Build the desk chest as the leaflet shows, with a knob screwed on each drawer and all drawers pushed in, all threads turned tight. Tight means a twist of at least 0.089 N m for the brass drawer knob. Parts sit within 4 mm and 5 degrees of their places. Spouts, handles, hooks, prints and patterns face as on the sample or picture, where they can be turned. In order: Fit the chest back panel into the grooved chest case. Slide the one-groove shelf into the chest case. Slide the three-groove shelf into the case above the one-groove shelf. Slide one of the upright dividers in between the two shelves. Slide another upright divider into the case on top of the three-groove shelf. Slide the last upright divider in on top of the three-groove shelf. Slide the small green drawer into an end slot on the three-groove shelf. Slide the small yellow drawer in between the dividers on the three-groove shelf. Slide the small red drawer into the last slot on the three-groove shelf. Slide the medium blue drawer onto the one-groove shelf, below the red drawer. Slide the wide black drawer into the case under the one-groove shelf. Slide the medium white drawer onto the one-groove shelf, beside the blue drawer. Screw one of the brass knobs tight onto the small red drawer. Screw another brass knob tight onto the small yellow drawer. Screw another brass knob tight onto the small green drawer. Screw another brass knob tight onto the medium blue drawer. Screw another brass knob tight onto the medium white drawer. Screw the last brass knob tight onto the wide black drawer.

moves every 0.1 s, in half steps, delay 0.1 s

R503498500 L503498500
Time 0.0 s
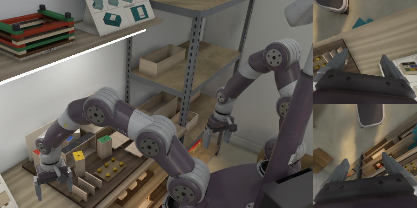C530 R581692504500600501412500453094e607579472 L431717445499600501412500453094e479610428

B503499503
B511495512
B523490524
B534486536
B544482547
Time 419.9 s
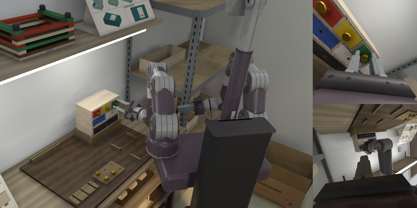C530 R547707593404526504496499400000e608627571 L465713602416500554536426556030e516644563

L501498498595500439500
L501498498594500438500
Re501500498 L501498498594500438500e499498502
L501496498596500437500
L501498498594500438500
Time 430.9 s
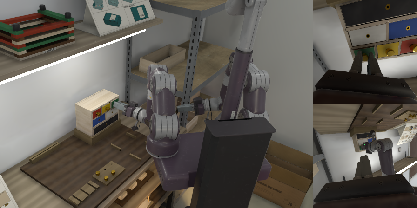C530 R547707593404526504496499400000e608627570 L465713602416500554452456424019e517645559

L501496498421500552500
L501498498421500552500
L501498496418500553500
L500498496424500549500
L500498496451500532500
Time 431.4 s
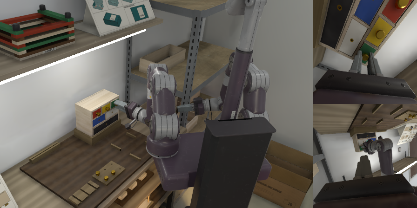C530 R547707593404526504496499400000e608627570 L466713602416500554486404478020e516645560

L499498497480498513500
hold
L501498498499500502500
hold
hold
L496498500
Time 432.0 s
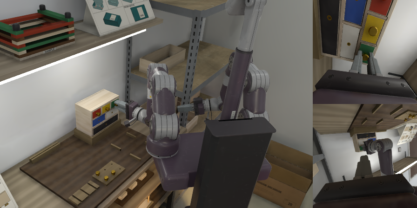C530 R547707593404526504496499400000e608627570 L465713602416500553496400492019e516645561

L492498503
L492498503
L496498500500500500517
hold
hold
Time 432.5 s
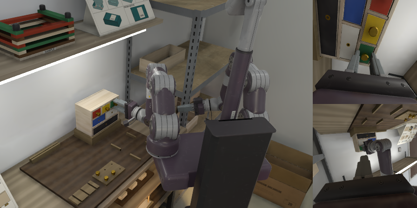C530 R547707593404526504496499400000e608627570 L464713603415500553495400492036e515645561

hold
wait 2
L503498497538500476500
L503498497575500453500
L503496497592500442500
L503496497593500440500
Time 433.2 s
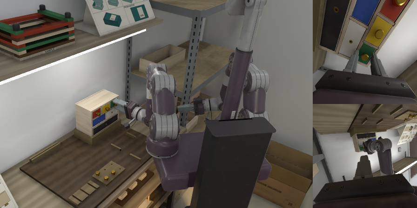C530 R547707593404526504496499400000e608627570 L464713603416500554480408468036e516645560

L504498495593500440500
L504498495593500440500
L504498495593500440500
L503498497593500440500
L503498497593500440500
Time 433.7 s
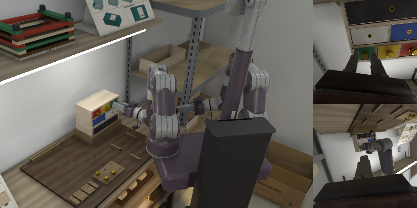C530 R547707593404526504496499400000e608627570 L465713602415499553448481417036e517645558

L503500497593500440500
L504498495593500440500
L504498495593500440500
L504498495592502442500
L503498497593502440500
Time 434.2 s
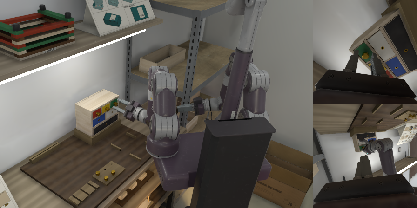C530 R547707593404526504496499400000e608627570 L466713602415499553463572441036e518646556

L503498497593500440500
L503498497593500440500
L504498495593500440500
L505498493585500444500
L514498486555500464500
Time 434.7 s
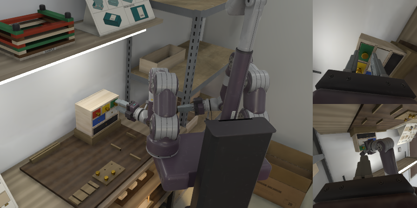C530 R547707593404526504496499400000e608627570 L467713601416499554512597519036e519646553

L520502471520500482500
L502508442498504484500
L479516414489506474500
L468524397484504465500
L467528394482500465500
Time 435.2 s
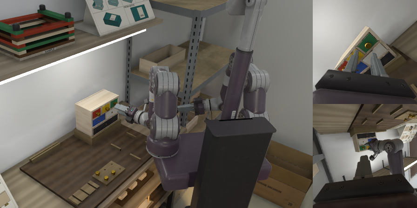C530 R548707593403526504496499400000e608627570 L468715591418510556536585538036e517641547

L472530398480494464500
L475528406480490464500
L480528410482488465500
L481528413484486465500
L484528416483484467500
